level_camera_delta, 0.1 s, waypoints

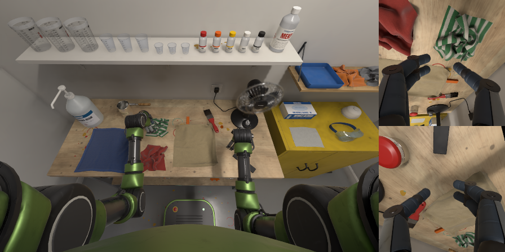R 265 814 380, -9 99 5, -57 -1 -82, 41, tips 0 -30 145, 12 28 146, -12 28 147. L -235 784 485, 16 97 16, -18 -13 97, 40, tips 0 29 145, 12 -28 146, -12 -28 146. Base. Head 0 58. Camera 1836, 0 85 53, 100 0 0

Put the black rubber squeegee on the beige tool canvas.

R500500500500498500547t500471503i500528503m500527503 L500500500500500500499t500500500i500499500m500500500 B500500500 E498500
